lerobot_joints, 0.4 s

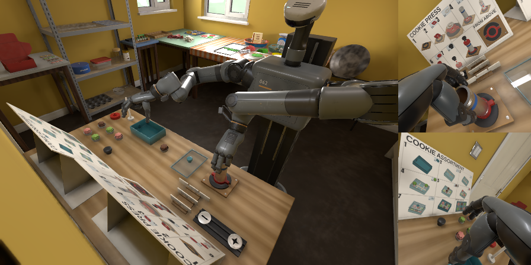R joints -2 70 0 128 19 -84 83, 536 -447 168, 31 -14 -94, 63 -71 31, 86, tips 16 -5 124, 28 97 125, 6 98 125, -13 40 67. L joints 108 44 -94 113 -109 77 -74, 457 -25 116, -1 -1 -100, -99 -17 1, 56, tips 16 -11 123, 27 -83 125, 6 -83 124, -13 -40 64. Torso joints 572. Base. Camera 893 229 647, -60 -51 -62, -66 75 2
{"right_j1.pos": -2.0, "right_j2.pos": 70.4, "right_j3.pos": -0.5, "right_j4.pos": 127.8, "right_j5.pos": 19.2, "right_j6.pos": -84.2, "right_j7.pos": 83.1, "right_grip.pos": 89, "right_thumb_x.pos": 16.4, "right_thumb_y.pos": -4.8, "right_thumb_z.pos": 123.7, "right_index_x.pos": 28.2, "right_index_y.pos": 97.2, "right_index_z.pos": 125.0, "right_middle_x.pos": 5.6, "right_middle_y.pos": 97.6, "right_middle_z.pos": 124.7, "right_ring_x.pos": -13.1, "right_ring_y.pos": 40.3, "right_ring_z.pos": 66.7, "left_j1.pos": 108.3, "left_j2.pos": 43.9, "left_j3.pos": -93.9, "left_j4.pos": 113.1, "left_j5.pos": -109.2, "left_j6.pos": 76.8, "left_j7.pos": -74.0, "left_grip.pos": 58, "left_thumb_x.pos": 16.3, "left_thumb_y.pos": -10.5, "left_thumb_z.pos": 123.4, "left_index_x.pos": 26.8, "left_index_y.pos": -82.7, "left_index_z.pos": 124.6, "left_middle_x.pos": 5.6, "left_middle_y.pos": -82.9, "left_middle_z.pos": 124.3, "left_ring_x.pos": -13.1, "left_ring_y.pos": -40.1, "left_ring_z.pos": 64.1, "t1.pos": 572.2, "forward.pos": 0.0, "left.pos": 0.0, "turn_left.pos": 0.0}

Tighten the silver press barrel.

{"right_j1.pos": -2.1, "right_j2.pos": 70.4, "right_j3.pos": -0.5, "right_j4.pos": 127.7, "right_j5.pos": 19.1, "right_j6.pos": -84.1, "right_j7.pos": 83.1, "right_grip.pos": 90, "right_thumb_x.pos": 16.5, "right_thumb_y.pos": -5.5, "right_thumb_z.pos": 123.7, "right_index_x.pos": 27.8, "right_index_y.pos": 97.4, "right_index_z.pos": 125.0, "right_middle_x.pos": 5.6, "right_middle_y.pos": 98.1, "right_middle_z.pos": 124.6, "right_ring_x.pos": -13.2, "right_ring_y.pos": 40.4, "right_ring_z.pos": 66.3, "left_j1.pos": 107.7, "left_j2.pos": 28.8, "left_j3.pos": -94.2, "left_j4.pos": 93.7, "left_j5.pos": -93.4, "left_j6.pos": 99.7, "left_j7.pos": -39.4, "left_grip.pos": 59, "left_thumb_x.pos": 16.4, "left_thumb_y.pos": -9.9, "left_thumb_z.pos": 123.4, "left_index_x.pos": 27.1, "left_index_y.pos": -83.0, "left_index_z.pos": 124.6, "left_middle_x.pos": 5.6, "left_middle_y.pos": -82.8, "left_middle_z.pos": 124.4, "left_ring_x.pos": -13.3, "left_ring_y.pos": -40.0, "left_ring_z.pos": 65.8, "t1.pos": 573.1, "forward.pos": 0.0, "left.pos": 0.0, "turn_left.pos": 0.0}
